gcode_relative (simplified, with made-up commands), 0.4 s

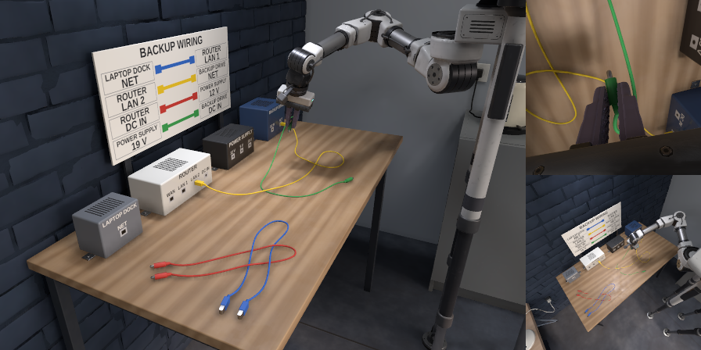R 695 65 154, 22 -19 -96, 97 13 19, 11. Base. Camera 158 1284 597, 42 -80 -43, -89 -46 -1

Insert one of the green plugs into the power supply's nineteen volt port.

G91 G1 X43.1 Y-6.9 Z-15.2 A12.2 B-7.4 C-25.1 S0.0
